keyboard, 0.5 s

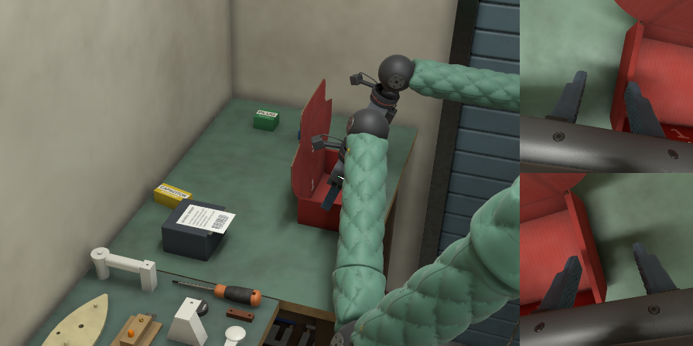R 261 992 1670, -31 94 13, 37 0 93, 59. L 158 989 1397, -32 94 12, 36 0 93, 44. Camera 1902, 0 55 84, 100 0 0

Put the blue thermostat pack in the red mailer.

R> d13 r6 w102 e5 z30 L> a77 r8 s82 e3 l1 z10
